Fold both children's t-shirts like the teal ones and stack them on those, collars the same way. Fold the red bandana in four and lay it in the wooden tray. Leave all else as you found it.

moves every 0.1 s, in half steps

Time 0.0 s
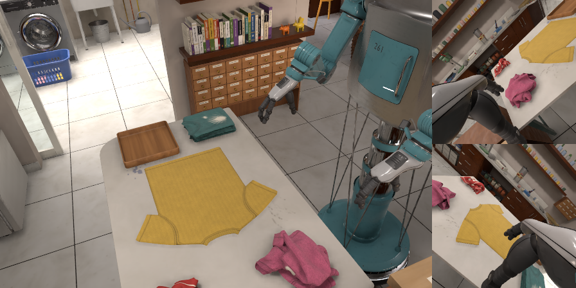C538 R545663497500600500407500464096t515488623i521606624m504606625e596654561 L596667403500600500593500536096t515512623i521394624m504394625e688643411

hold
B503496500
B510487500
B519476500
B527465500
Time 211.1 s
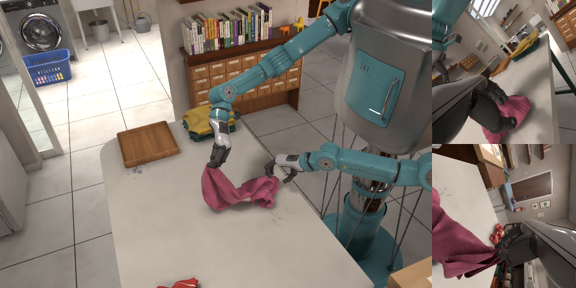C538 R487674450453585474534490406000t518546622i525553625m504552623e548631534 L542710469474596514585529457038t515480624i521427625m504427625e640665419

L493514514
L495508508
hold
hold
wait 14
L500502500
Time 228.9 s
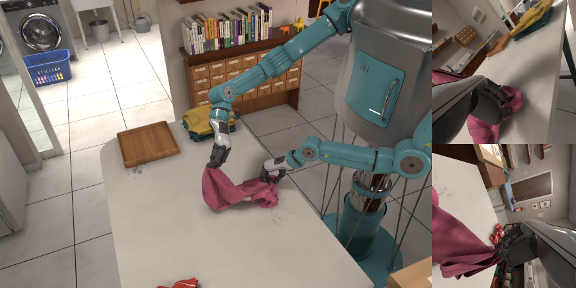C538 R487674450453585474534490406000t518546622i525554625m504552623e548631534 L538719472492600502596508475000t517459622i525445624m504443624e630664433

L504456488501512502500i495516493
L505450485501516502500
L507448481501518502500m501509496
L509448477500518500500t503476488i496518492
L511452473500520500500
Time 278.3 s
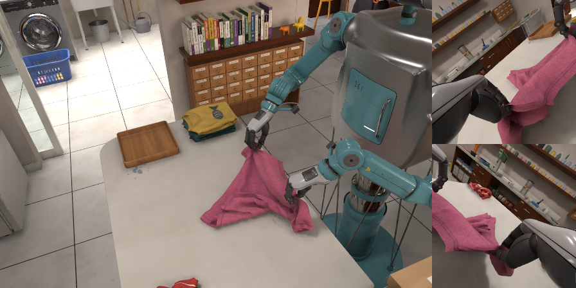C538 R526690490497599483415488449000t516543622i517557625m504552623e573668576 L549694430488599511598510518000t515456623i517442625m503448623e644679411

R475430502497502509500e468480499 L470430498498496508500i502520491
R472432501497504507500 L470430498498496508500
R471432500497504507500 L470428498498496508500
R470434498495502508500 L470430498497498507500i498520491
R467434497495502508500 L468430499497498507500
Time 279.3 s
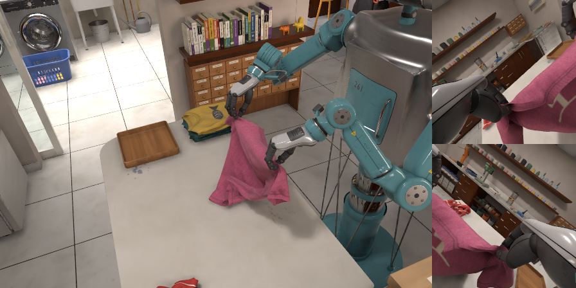C538 R509654489483596478415474454000t516543622i517557625m504553623e555657569 L532657429473596506594525522000t516455622i517442625m503448623e616668407

R466432499497502507500 L464430500497498507500e445450478
R464432500497502507500 L464430500499498506500e447448482
R465432497497502507500 L463430498499500506500e452444481
R465432497497502507500 L463430498500500507500e454442480
R463432498499502506500 L463430498497498507500e455442486
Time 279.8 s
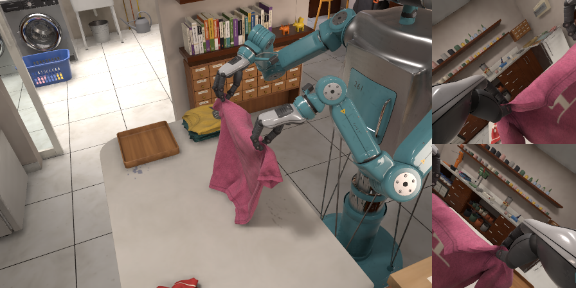C538 R499636488477594476416468456000t516543622i517557625m504553623e547649563 L522639428468595504593530523000t516455622i517442625m503448623e603654402

R461432499499500506500 L463430498497498507500e460436486
R461432499497500507500 L461428499499500506500e462434489
R464434500 L460432497499500506500e466438491
R466438499498502504500 L461436499499500506500e470436491
R467442497499502506500 L465440497499500506500e475440495
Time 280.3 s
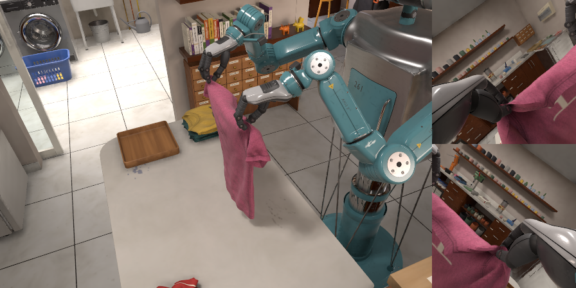C538 R489619488473593474417464458000t516543622i517557625m504553623e540638558 L512621427464593502591535523000t516455622i517442625m503448623e593637400

R470448498499500506500 L469444496499500506500e481444493
R473454499498500504500 L471452500e486448493
R476460499 L475458498501500504500e486456497
R479466497499500503500 L478466500e488466503
R482472498499500503500 L481470500499500503500e493468500
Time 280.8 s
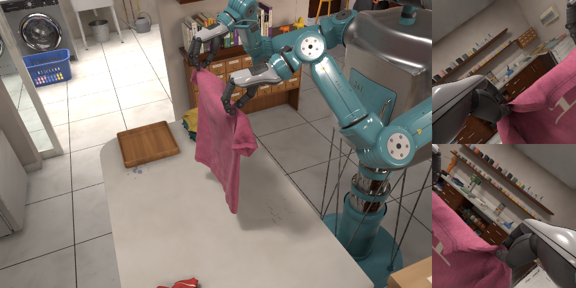C538 R482608487471592474418462458000t516543622i517557625m504553623e536629554 L505610427462592502590537523000t516455622i517442625m503448623e589624399

R486476500 L486476500e495468496
R491482501 L490482499e498476494
R494490499 L494490499e499486496
hold
hold
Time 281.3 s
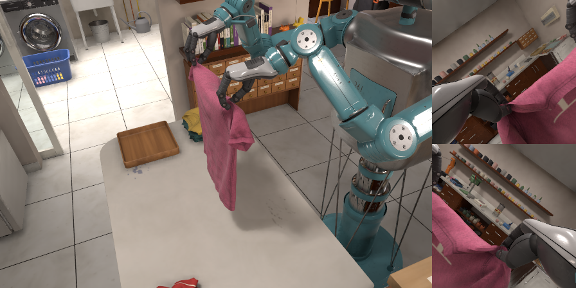C538 R481605487471592473418462458000t516543622i517557625m504553623e535626552 L503606427461592501590538523000t516455622i517442625m503448623e588619398

hold
hold
hold
hold
hold
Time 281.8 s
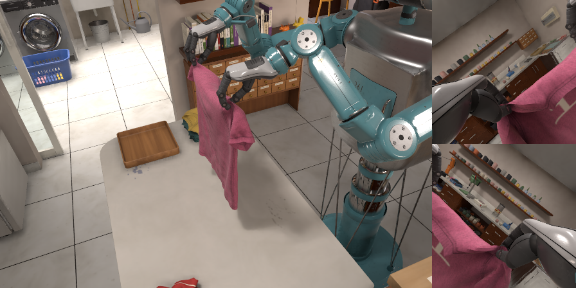C538 R481605487470592473418461458000t516543622i517557625m504553623e535626552 L503606427461592501590538523000t516455622i517442625m503448623e588619398

hold
hold
hold
hold
hold
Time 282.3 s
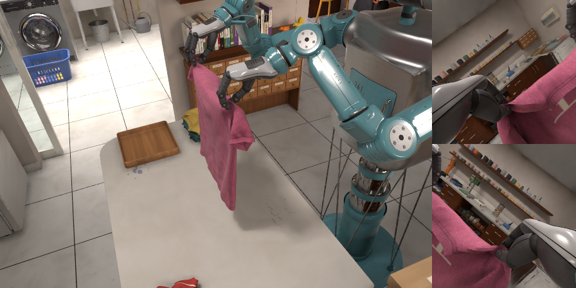C538 R481605487471592473418461458000t516543622i517557625m504553623e535626552 L503606427461592501590538523000t516455622i517442625m503448623e588619398

hold
hold
hold
hold
hold
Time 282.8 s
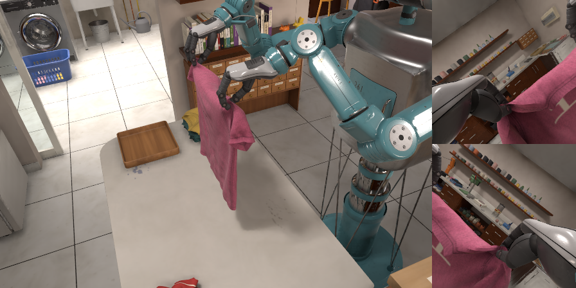C538 R481605487470592473418461458000t516543622i517557625m504553623e535626552 L503606427461592501590538523000t516455622i517442625m503448623e588619398

hold
hold
hold
hold
hold
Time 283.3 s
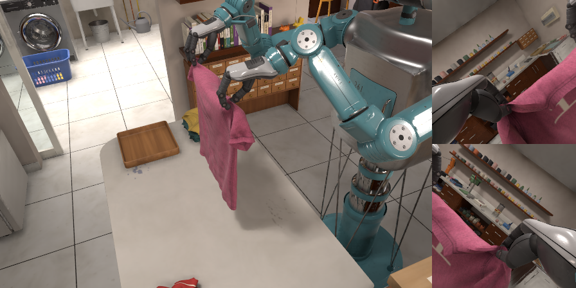C538 R481605487470592473418461458000t516543622i517557625m504553623e535626552 L503606427461592501590538523000t516455622i517442625m503448623e588619398

hold
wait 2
R494500499499500503500 L496500498499500503500
R489500498 L490500495
R482502495498500504500 L481502493498500504500
R477502494498500504500 L477502494498500504500
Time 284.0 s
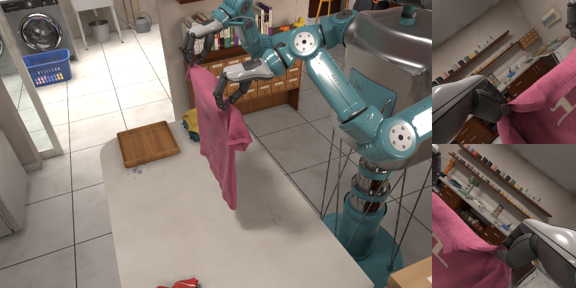C538 R478605486468591472419459458000t516543622i517557625m504553623e535626552 L500606426459591500589540522000t516455622i517442625m503448623e588619398

R473504491497500507500 L473502491497500507500
R467504490497500507500 L469504489498498508500
R464508488497500507500i503481492 L465506487497498509500
R459508489497500509500 L460508486497500509500
R455512486497500509500 L456512483497500509500
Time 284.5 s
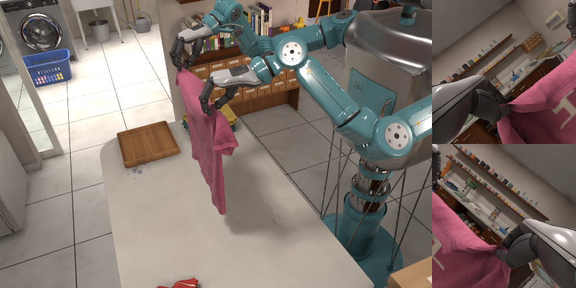C538 R468607483463588470422453459000t517543622i519557625m504553623e535627550 L491608422453588498586547522000t516455622i517442625m503448623e587620400

R451516487495502510500 L452514486498500511500
R451518487495502510500t501522490m500495498 L452516486496500512500
R451518484497500509500 L451516484496500512500
R450518485498500511500i501480492 L451518484497500509500
R451520487496500512500t501522489m501495498 L451518484497500509500
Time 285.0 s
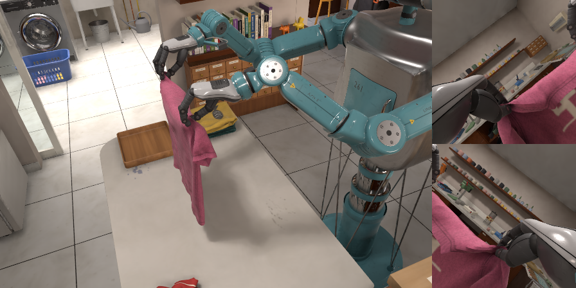C538 R455612479455583468426445461000t519545622i526556625m504551623e536628546 L477612418445584495581555520000t516455622i517442625m503448623e585620404

R450524485495500510500m501495498 L450520485497500509500
R445524486497500509500t500522489m501494498 L445524486496500512500
R444528484497500509500i491485493 L441528483496500512500
R444532484497502509500 L443532482498500511500
R450536485497502509500 L451536487498500508500
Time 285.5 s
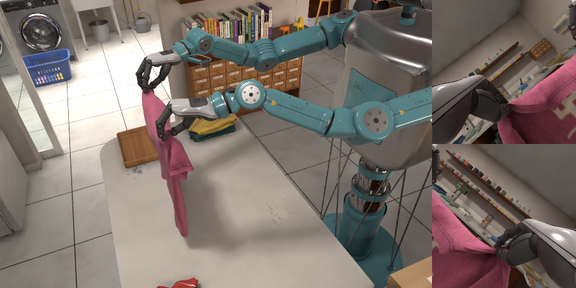C538 R440619475449579465430438463000t518545622i528554625m504552624e536626539 L463619413438578493576562518000t516455622i517442625m503448623e581617412

R457538490497500509500i491484493 L460540490497500507500
R477542494 L478544495e495488522
R496546501t501522489i494481492 L497546499499498503500e503514491
R518554505i500478490 L518552502e517548460
R533558510 L534560511e528570451
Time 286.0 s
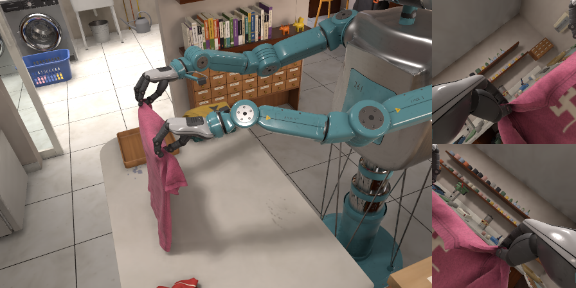C538 R438632474446576464432436464000t518545622i519557626m504551624e537630537 L461632413436577491575564518000t516455622i517442625m503448623e581618414

R541560516m501494497 L543562515
R545560518 L544558517
R544558517 L544556517
R543554515 L543554515
R541552516 L543552515
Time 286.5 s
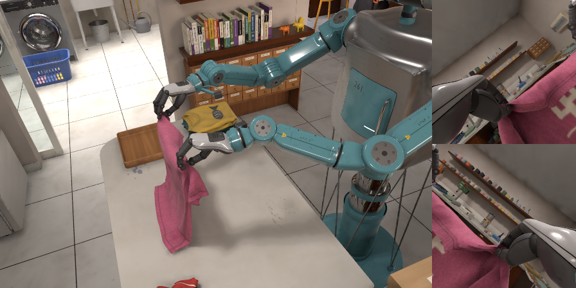C538 R449647479446576464433435464000t519545622i520557626m505551624e544647547 L473647417436576491574564518000t516455622i517442625m503448623e590637405

R543552515500500500500 L543552515499500503500
R544550517498500501500 L544550517
R545550518499500503500 L546550515
R547550517 L547548517
R548550514 L547550517498500501500
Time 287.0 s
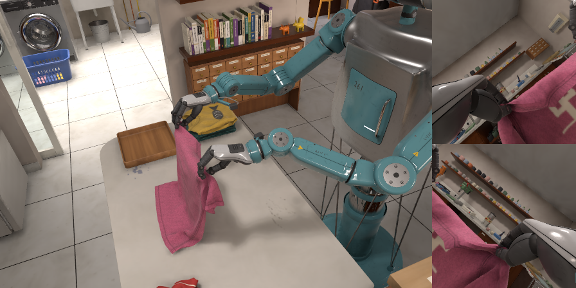C538 R461660483445575464433434464000t519545622i520557626m505551624e555660554 L485660422435575491573566518000t516455622i517442625m503448623e600650403

R547548517498500501500 L547548517
R547546517 L547548517499500503500
R548544519499500503500 L548546519
R550544518 L548544519499500503500
R550544518499500503500 L550542518
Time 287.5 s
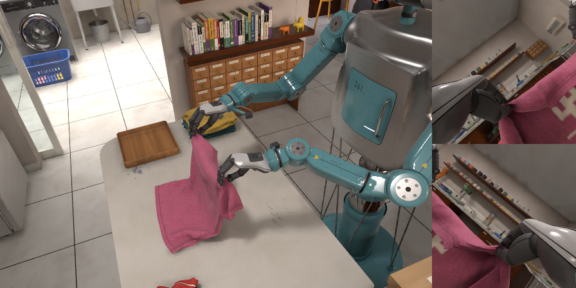C538 R474672488444574463435433465000t519545622i520557626m505551624e568670561 L497672427433574491572567517000t516455622i517442625m503448623e611662403

R550542518 L550542518499500503500
R549542516499500503500 L548540519
R549538516 L548538519499500503500e542526502
R550538518499500503500 L550538518
R550538518498500504500 L550538518498500504500
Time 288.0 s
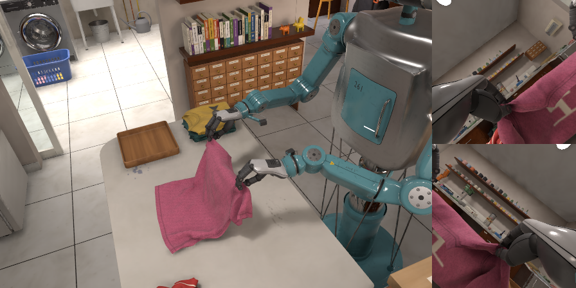C538 R487682493442572462437431465000t519545622i520557626m505551624e582677566 L510682432432572490570569517000t516455622i517442625m503448623e623670404

R550538518498500504500 L550538518
R550536518498500504500 L550536518498500504500
R551536519499500503500 L551536519498500504500
R553534518499500506500 L551534519498500504500
R553534518499500506500 L551534519499500506500e549514509
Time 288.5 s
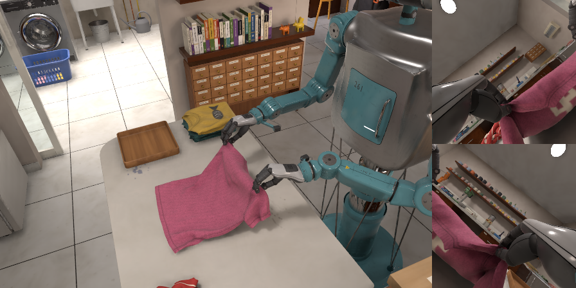C538 R500691498439569461440428467000t519545622i520557626m505551624e599680569 L523691437429569489568572515000t516455622i517442625m503448623e636676408

R553532518499500506500 L551532519499500506500
R551532519499500506500 L553532518499500506500
R551530519498500504500 L553530518497500507500
R549528516498500504500 L548528519
R545524514499500506500 L543524518498500504500
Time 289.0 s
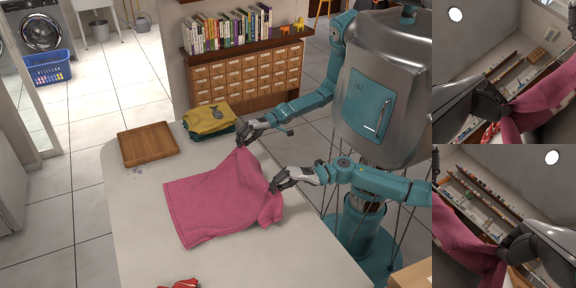C538 R513699503436566460443425468000t519545622i520557626m505551624e616680570 L536699442426566488564575514000t516455622i517442625m503448623e648679411

R539522513499500506500 L538520514498500504500
R535518513498500504500 L534518511499500506500
R528514510498502504500 L528516510
R524512508 L525512510499500503500
R519510507499500503500 L519508507e509500496
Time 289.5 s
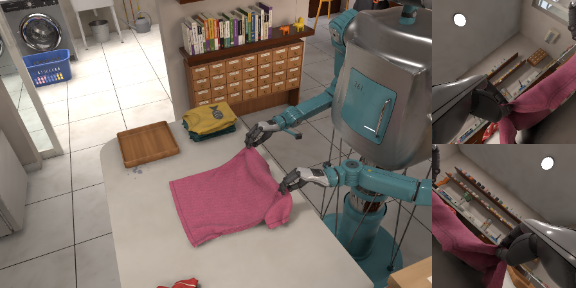C538 R521703505434563460445422469000t519545622i520557626m505551624e626679569 L544703445423563487562578513000t516455622i517442625m503448623e655680413

R513506506 L513506506499500503500
R507504503 L507504503
hold
R500500500
hold
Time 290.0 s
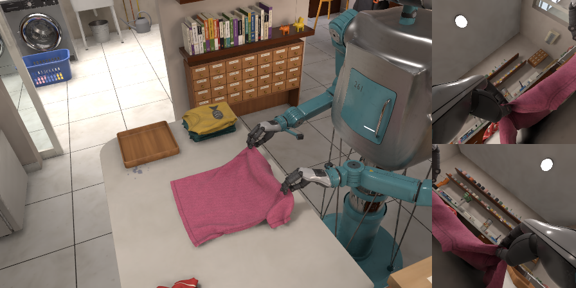C538 R523703506433562459446422469000t519545622i520557626m505551624e628678569 L545703445423562487561578513000t516455622i517442625m503448623e656680412

hold
hold
hold
hold
hold
hold
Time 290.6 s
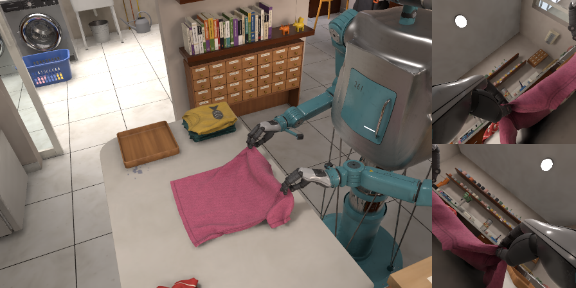C538 R523703506433562459446422469000t519545622i520557626m505551624e627678570 L545703445423562487561578513000t516455622i517442625m503448623e656680412

hold
hold
hold
hold
hold
